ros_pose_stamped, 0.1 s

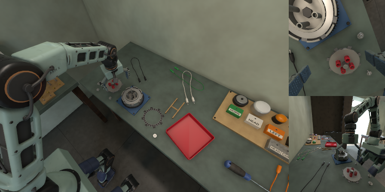R 536 240 70, 4 18 -98, -97 25 1, 138. Base. Camera 316 -253 689, 35 41 -84, 66 -75 -9
pose: {position: {x: 0.5363, y: 0.2398, z: 0.0698}, orientation: {x: -0.609, y: 0.788, z: 0.062, w: 0.071}}
gripper: {position: 0.1380}
base: {forward: 0.0000, left: 0.0000, turn_left: 0.000}

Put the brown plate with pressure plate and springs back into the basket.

pose: {position: {x: 0.5341, y: 0.2884, z: 0.0534}, orientation: {x: -0.685, y: 0.721, z: 0.076, w: 0.071}}
